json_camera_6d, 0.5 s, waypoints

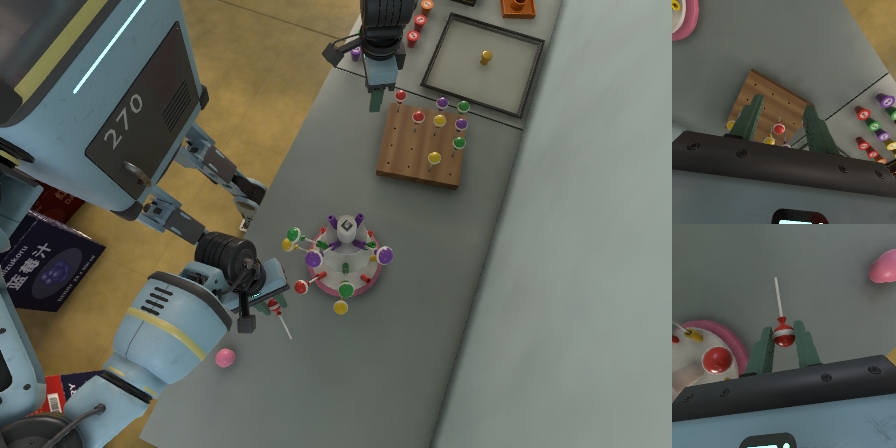R -125 164 724, 22 54 81, -91 41 -4, 25. L 73 -261 716, 0 32 95, -11 -94 31, 50. Base. Camera 1609, -1 -32 -95
{"right": {"position": [-0.125, 0.164, 0.724], "rotation": [0.356, 0.729, -0.585, -0.909, 0.415, -0.037], "gripper": 0.025}, "left": {"position": [0.073, -0.261, 0.716], "rotation": [-0.994, 0.106, -0.032, -0.111, -0.943, 0.314], "gripper": 0.050}, "base": [0.000, 0.000, 0.000]}

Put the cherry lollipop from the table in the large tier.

{"right": {"position": [-0.063, 0.196, 0.693], "rotation": [-0.011, 0.978, -0.210, -0.999, -0.002, 0.041], "gripper": 0.020}, "left": {"position": [0.074, -0.261, 0.716], "rotation": [-0.994, 0.106, -0.032, -0.110, -0.943, 0.314], "gripper": 0.050}, "base": [0.000, 0.000, 0.000]}
